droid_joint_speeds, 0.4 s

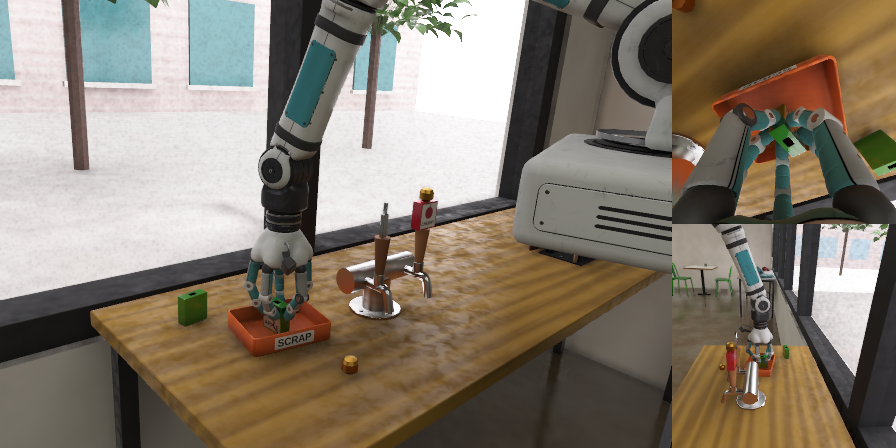R joints 2 57 101 0 22 13, 567 -15 48, 0 0 -100, 97 -25 0, 31, tips 0 -21 147, 16 -5 147, 16 19 146, -17 19 146, -17 -5 147. Torso joints 816. Base. Camera 86 707 464, 45 -85 -28, -87 -48 7

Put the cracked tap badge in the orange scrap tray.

[0.00, 0.00, -0.01, -0.01, 0.01, 0.04, 0.78, 0.000, -0.008, -0.001, 0.008, -0.002, -0.001, 0.006, 0.007, 0.001, -0.008, 0.007, 0.001, -0.008, -0.002, -0.001, 0.000, 0.000, 0.000, 0.000]
